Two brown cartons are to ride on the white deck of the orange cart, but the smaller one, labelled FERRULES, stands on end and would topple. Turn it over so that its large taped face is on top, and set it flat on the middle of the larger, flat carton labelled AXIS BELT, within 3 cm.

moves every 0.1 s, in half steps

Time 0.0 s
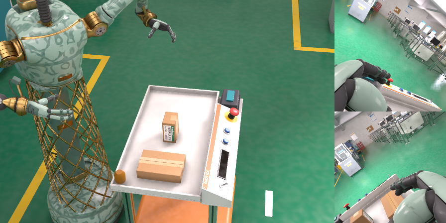C539 R403729540573526563562514423081t513490603i518589604m503590605e312692549 L485730649496520402401486501081t513510603i518411604m503411605e464678662

R497500500 L497500500
L498504496503502497500
L501510487504504493500
L504518474509508487500
L508528461516512479500
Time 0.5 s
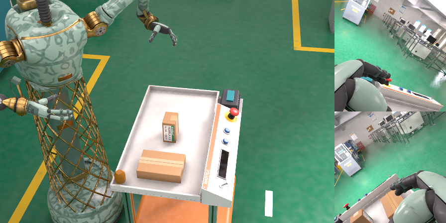C539 R403729540573526563562514423081t513490603i518589604m503590605e312692549 L486733645493526404400493505081t513510603i518411604m503411605e465678662

L510532453519514476500
L507532450520516475500
L504530450518516474500e513508474
L503528452518516474500e513510471
L502526453520516475500
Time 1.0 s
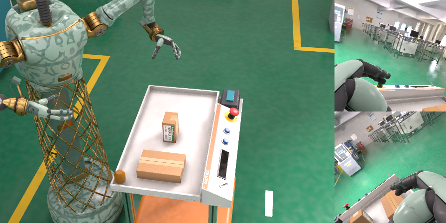C539 R404729540573526563562514423081t513490603i518589604m503590605e312692549 L488743631488545412403515521081t513510603i518411604m503411605e467680657

L500524455520516475500
L498522458520516475500
L498520458518516474500
L496518456518516474500
L495518458520516475500
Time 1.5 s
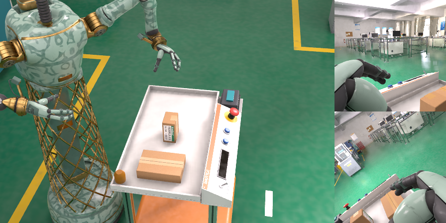C539 R403729540573526563562514423081t513490603i518589604m503590605e312692549 L489750618488564424414532540081t513510603i518411604m503411605e468680651

L494516459520516475500
L492514461518516474500
L491512462517516475500
L491512462517516475500
L490510464518516474500e494492476
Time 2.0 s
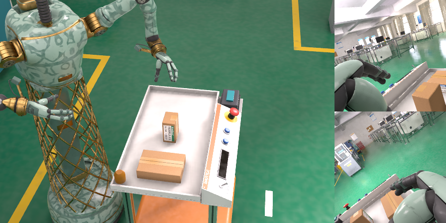C539 R403729540573526563562514423081t513490603i518589604m503590605e312692549 L487754608494577437429541557081t513510603i518411604m503411605e468679644

L490510467520516475500e492490479
L490508467520516475500
L490506467518516474500
L490506467517516475500
L488506468517516475500
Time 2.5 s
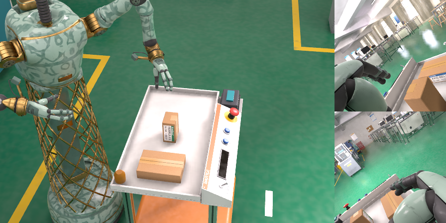C539 R403729540573526563562514423081t513490603i518589604m503590605e312692549 L485757598508589454452544576081t513510603i518411604m503411605e465677635

L487504470518516474500
L489504471518516474500
L490504472519516476500
L490504472519516476500
L491504474518516474500
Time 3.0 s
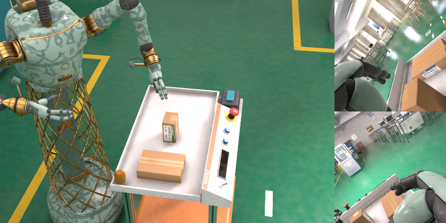C539 R403729540573525563562514423081t513490603i518589604m503590605e312692549 L483758590524592469476537590081t513510603i518411604m503411605e458675623

L491504474518516474500
L493506475517516475500
L494506476517516475500
L496506475518516474500
L497506476518516474500
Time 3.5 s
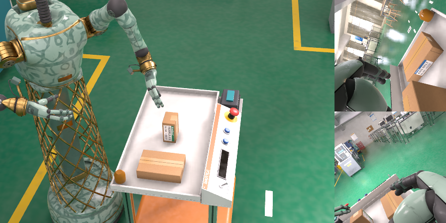C539 R403729540573525563562514423081t513490603i518589604m503590605e312692550 L482760582543588480498523597081t513510603i518411604m503411605e448675611

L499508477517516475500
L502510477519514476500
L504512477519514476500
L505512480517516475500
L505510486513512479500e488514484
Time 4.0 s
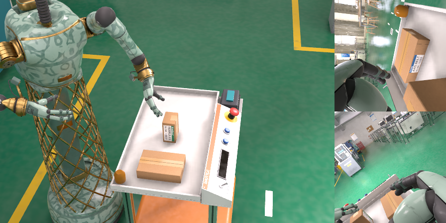C539 R403729540573525563562514423081t513490603i518589604m503590605e311692550 L483762576559580487514505599081t513510603i518411604m503411605e438680602

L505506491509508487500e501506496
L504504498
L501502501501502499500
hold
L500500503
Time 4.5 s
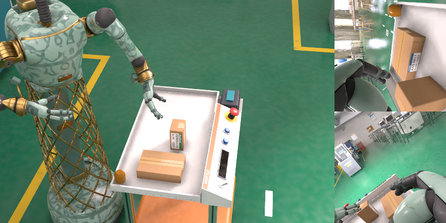C539 R403729540573525563562514423081t513490603i518589604m503590605e311692549 L484763574563577488518500598081t513510603i518411604m503411605e438680601

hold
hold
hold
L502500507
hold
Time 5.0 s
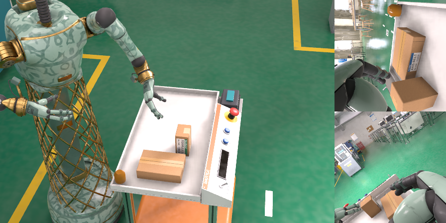C539 R403729540573525563562514423081t513490603i518589604m503590605e312692549 L485763575563577488518500598081t513510603i518411604m503411605e439680601

hold
L501500501
L507502493e510500504
L513502479e520502507
L526500456500498500500e519508503
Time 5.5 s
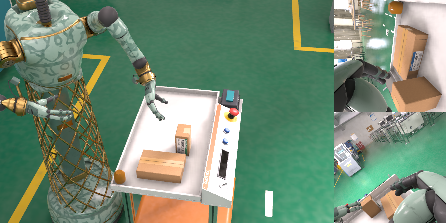C539 R403729540573525563562514423081t513490603i518589604m503590605e312692549 L487763571563577489518500598081t513510603i518411604m503411605e441680602

L534498439
L536500436
L537504441
L528508460
L519510482
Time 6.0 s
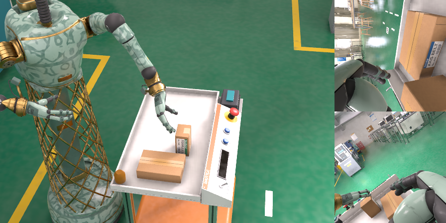C539 R403729540573525563562514423081t513490603i518589604m503590605e311692550 L496764556563577490517499599081t513510603i518411604m503411605e446686602

L508506497
hold
hold
hold
hold
hold
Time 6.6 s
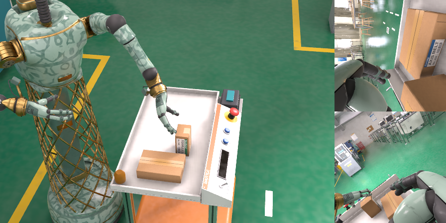C539 R403729540573525563562514423081t513490603i518589604m503590605e311692550 L497765556563577489517500598081t513510603i518411604m503411605e447687601

L507510501
L516518501
L523528499
L527534497
L525532499499500499500
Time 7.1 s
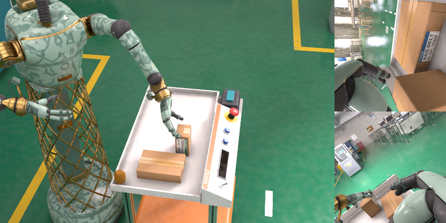C539 R403729540573525563562514423081t513490603i518589604m503590605e311692550 L501771554563577489517500598081t513510603i518411604m503411605e452693602

L523526499
L516518501
L509512502
hold
hold
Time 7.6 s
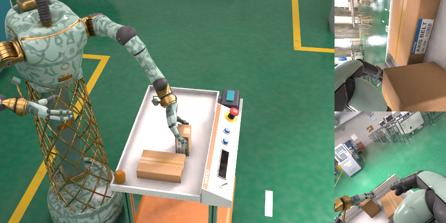C539 R403729540573525563562514423081t513490603i518589604m503590605e311692550 L506775554564576489517500599081t513510603i518411604m503411605e455699602

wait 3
L496500504
hold
L497500503
hold
hold
Lt500496501i500504501m500504500
Lt500488501i500512501m500512500
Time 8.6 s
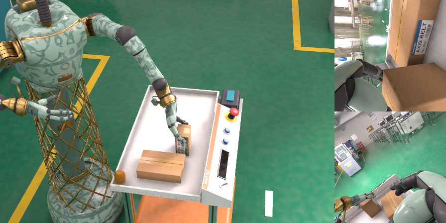C539 R403729540573525563562514423081t513490603i518589604m503590605e311692550 L505776554564576489517500598081t513510604i518412605m503411605e454699602

Lt500489501i500513501m500512500
Lt500488500i500512500m500512500
Lt500499500i500499500m500499500
Lt500494501i500500501m500498500
Lt500489502i500504501m500499500
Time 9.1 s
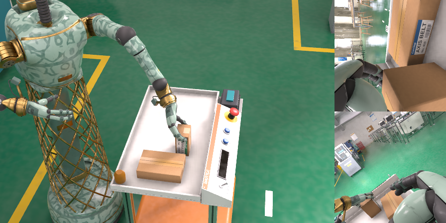C539 R403729540573525563562514423081t513490603i518589604m503590605e311692550 L505776554564576489517500599068t513501604i518420606m503420605e454699602

Lt500488502i500507501m500503500
Lt500488501i500509501m500505500
L497492503t500489500
L497482503
L497460500497500495500
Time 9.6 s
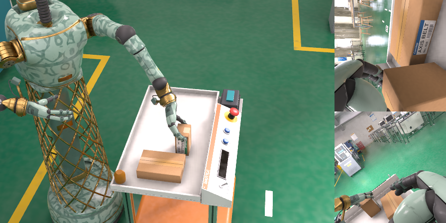C539 R403729540573525563562514423081t513490603i518589604m503590605e311692550 L505774554564576489517500599065t513499605i518421606m503421605e454698602

R497498506 L494444495496500486500
L485438481496500478500
L477440466496500472500
L472458451494502468500e437514465
L471478439493502466500e446536467
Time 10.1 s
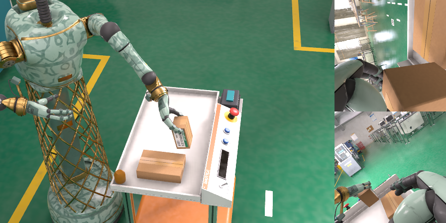C539 R403729540573525563562514423081t513490603i518589604m503590605e311692550 L502759547577563486517500598065t513499605i518422606m504421605e440692596

L471496434494500468500e452558467
L468508434493502469500e465568474
L470518444491502471500e488566486
L477520460494500473500e503560494
L488518481496500480500e508548497
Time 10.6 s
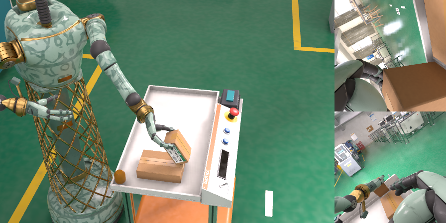C539 R403729540573525563562514423081t513490603i518589604m503590605e311692550 L494761528592534483518500598065t513499605i518422606m504421605e432707590

L496512496497500489500e510534501
L500506503
L499500504
hold
hold
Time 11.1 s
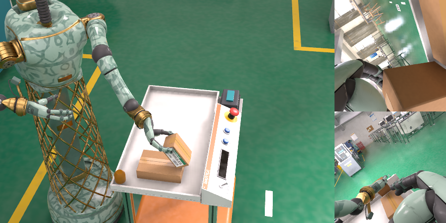C539 R403729540573525563562514423081t513490603i518589604m503590605e311692550 L494762527594529482518501598065t513499605i518422606m504421605e433711590

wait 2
L502498507
L503496508
hold
L499498507
hold
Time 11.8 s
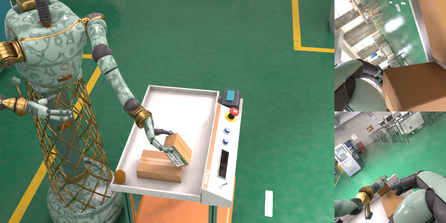C539 R403729540573525563562514423081t513490603i518589604m503590605e311692550 L494762527594530482518501598065t513499605i518422606m504421605e433710590

Lt501489501i499508500
L497500506
L490506508500502497500
L481512510501502499500e500506500
L468514512502500504500e497498497
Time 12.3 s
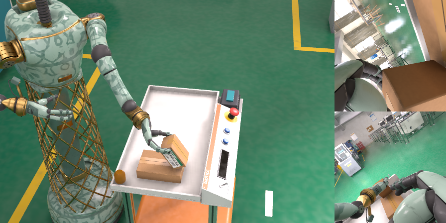C539 R403729540573525563562514423081t513490603i518589604m503590605e311692550 L491764528594529482519500598065t514500605i518422606m504422605e432710590

L461516513502500507500e497494497
Re507498495 L458516514502500507500e500492500
L461520513502500510500e503498500
L464524513502500513500e507500501
L468524512501500511500e507504501
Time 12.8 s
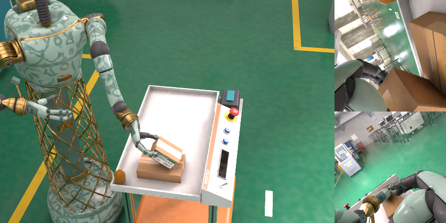C539 R403729540573525563562514423081t513490603i518589604m503590605e311692550 L481769530591537482519500598065t513500605i517422605m503421605e431707590

L474526509502500510500e511510502
L476528508503500508500e516514503
L479528508502500507500t499488501i500507501e514518502
L485526508500500508500e510520501
L489522506502500507500e511520502
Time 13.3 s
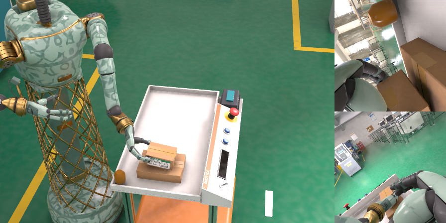C539 R403729540573525563562514423081t513490603i518589604m503590605e311692550 L474778531588544483519500598065t513499605i517422606m503421605e434710591

L492516506502500504500e511518502
L495512506500500503500e510514504
L499506504500500503500
L499502504
hold
hold
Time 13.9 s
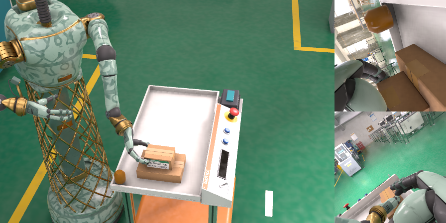C539 R403729540573525563562514423081t513490603i518589604m503590605e311692550 L473780531587546483519500598065t513499605i517422606m503421605e436712591

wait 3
L500500503
hold
hold
Lt500492500i500506500m500503500
L500498503t500497500i500502500m500501500e507502504
Lt500501500i500499500m500499500e514506505
Lt500502500i500497500m500497500
L500496506t500503500i500496500m500496500
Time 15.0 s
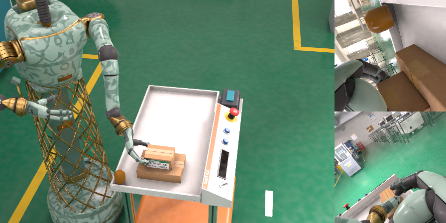C539 R403729540573525563562514423081t513490603i518589604m503590605e311692550 L473780531587546483519500598068t513501605i517421606m503420605e438712592

L499494504t500503500i500496500m500495500e509504502
L493492505t500507499i500493499m500492500e510500504
L485488508e506492503
L468472512t500505499i501496499e503476503
L454456512e499462501
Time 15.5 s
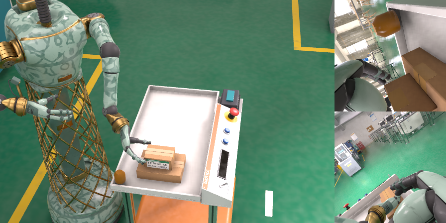C539 R403729540573525563562514423081t513490603i518589604m503590605e311692550 L468777532587546483519500598081t513509604i517412604m503411605e440709592

L453438514e495448503
L457426512e498442509
L469422510e499442513
L479428508
L489446506
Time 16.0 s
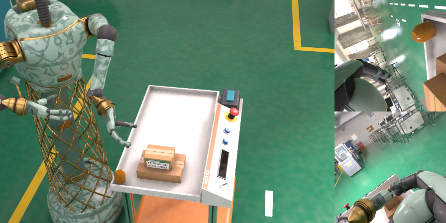C539 R403729540573525563562514423081t513490603i518589604m503590605e311692550 L458759534587546483519500598081t513510603i518411604m503411605e439692595

L496466504
L499484504
L500496503
hold
hold
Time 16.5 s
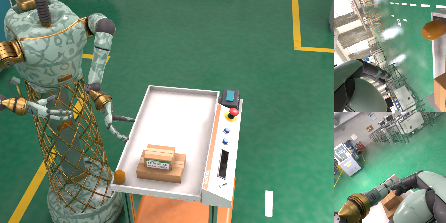C539 R403729540573525563562514423081t513490603i518589604m503590605e311692550 L457753534587546483519500598081t513510603i518411604m503411605e438688597

hold
hold
hold
hold
hold
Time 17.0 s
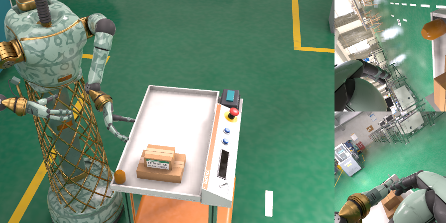C539 R403729540573525563562514423081t513490603i518589604m503590605e311692550 L457753534587546483519500598081t513510603i518411604m503411605e438688597

hold
hold
hold
hold
hold
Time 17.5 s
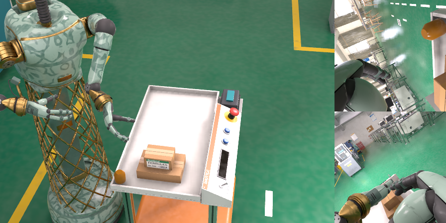C539 R403729540573525563562514423081t513490603i518589604m503590605e311692550 L457753534587546483519500598081t513510603i518411604m503411605e438688597

done
